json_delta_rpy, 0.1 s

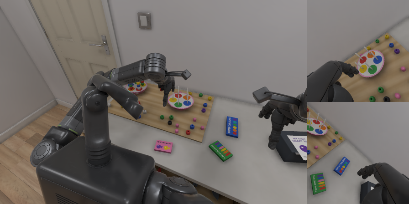R 345 -440 1034, 0 1 -100, 100 0 0, 96, tips 15 -12 123, 23 106 124, 6 106 125, -10 40 66, -21 39 60. L 496 -95 973, 0 0 -100, -100 0 0, 96, tips 15 11 123, 23 -103 125, 6 -105 125, -10 -40 66, -21 -39 60. Base. Camera -40 -248 1403, 71 30 -64, 34 -94 -7

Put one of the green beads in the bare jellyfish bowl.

{"right": {"position": {"x": -0.1, "y": 0.4, "z": 0.2}}, "left": {"position": {"x": 1.9, "y": 3.2, "z": -3.6}, "grip": 0.81, "thumb": {"thumb_x": 0.1, "thumb_y": -2.3, "thumb_z": 0.4}, "index": {"index_x": 1.0, "index_y": 2.5, "index_z": -0.4}, "middle": {"middle_x": 0.0, "middle_y": 2.2, "middle_z": 0.0}}}
